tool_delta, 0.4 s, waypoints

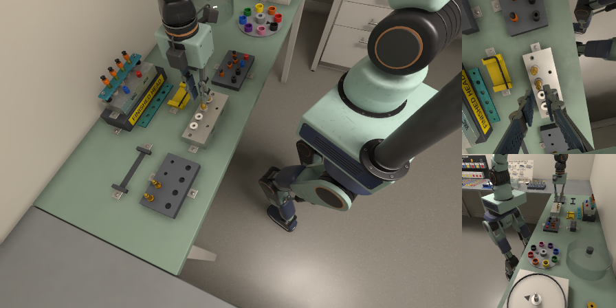R -108 460 401, -1 100 0, 92 1 -38, 20. Camera 1430, -5 90 44, 100 5 0

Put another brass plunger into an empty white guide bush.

R352492490500500500500
